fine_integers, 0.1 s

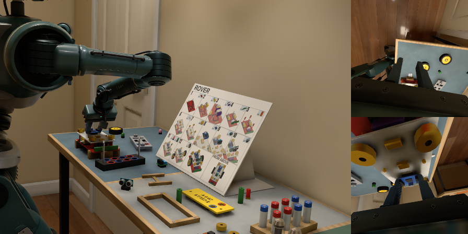R 317 151 77, -1 64 -77, -100 -2 0, 37. L 281 420 217, 1 0 -100, 100 -9 1, 31. Base. Camera -214 -1393 471, 48 85 -20, 87 -48 5
31670,15122,7711,-18426,18056,6640,3670,28123,41959,21669,23090,21158,89,3115,0,0,0

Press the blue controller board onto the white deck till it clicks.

31733,15331,7322,-18518,18109,6576,119,28148,42016,21624,23087,21156,76,3115,7,-2,1
